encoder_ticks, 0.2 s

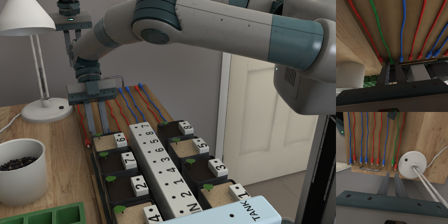R joints 102 20 -96 54 -82 96 -74, 781 -207 159, 1 -3 -100, 95 30 0, 19. L joints 106 0 -131 66 -68 100 -18, 653 145 54, -20 61 -77, -95 -31 0, 19. Torso joints 695. Base. Camera 499 879 520, -3 -89 -46, -100 3 -1
3210,2278,959,2664,1114,3137,1207,19,3254,2043,557,2802,1271,3182,1842,19,695,0,0,2048

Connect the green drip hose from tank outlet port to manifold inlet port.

3210,2278,959,2664,1114,3137,1207,19,3229,1997,538,2737,1268,3230,1822,19,695,0,0,2048
